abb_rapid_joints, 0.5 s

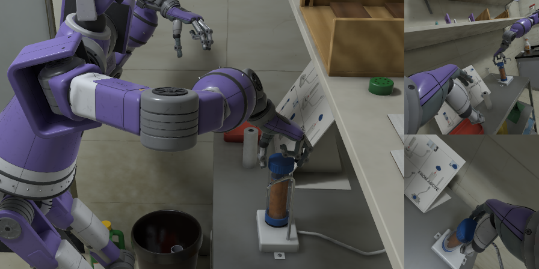R joints 129 51 -111 120 58 -60 71, 508 -140 201, 0 0 -100, 99 16 0, 68, tips 15 5 124, 24 88 125, 6 88 125, -10 40 66. L joints 12 38 61 130 107 -95 -10, 305 321 295, 19 -46 -87, -80 44 -41, 81, tips 15 1 124, 24 -95 126, 6 -95 125, -10 -41 66. Torso joints 450. Base. Camera 314 -1234 890, 1 87 -49, 100 -1 0
T_ROB_R: MoveAbsJ [128.6,51.3,-111.3,120.3,57.8,-60.5,70.7], vmax, fine, tool0;
T_ROB_R: g_MoveTo 67.7;
T_ROB_R: Set_thumb [15.1,5.3,124.4];
T_ROB_R: Set_index [23.9,88.0,125.5];
T_ROB_R: Set_middle [6.1,88.0,125.2];
T_ROB_R: Set_ring [-9.9,40.0,66.0];
T_ROB_L: MoveAbsJ [11.9,38.4,60.9,130.1,106.5,-95.3,-10.5], vmax, fine, tool0;
T_ROB_L: g_MoveTo 81.5;
T_ROB_L: Set_thumb [15.1,1.4,124.2];
T_ROB_L: Set_index [23.9,-95.4,125.8];
T_ROB_L: Set_middle [5.8,-94.9,125.3];
T_ROB_L: Set_ring [-10.1,-40.6,66.0];
Set_torso [449.6];
Set_base [0.0,0.0,0.0];

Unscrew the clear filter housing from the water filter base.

T_ROB_R: MoveAbsJ [126.2,31.7,-108.3,110.2,66.7,-98.3,128.0], vmax, fine, tool0;
T_ROB_R: g_MoveTo 68.0;
T_ROB_R: Set_index [23.9,88.1,125.5];
T_ROB_R: Set_middle [6.0,87.9,125.2];
T_ROB_R: Set_ring [-9.9,39.9,66.1];
T_ROB_L: g_MoveTo 81.4;
T_ROB_L: Set_thumb [15.1,2.2,124.8];
T_ROB_L: Set_index [23.9,-95.0,125.7];
T_ROB_L: Set_middle [5.8,-95.0,125.3];
T_ROB_L: Set_ring [-10.1,-40.7,66.2];
Set_base [-0.2,0.0,0.0];
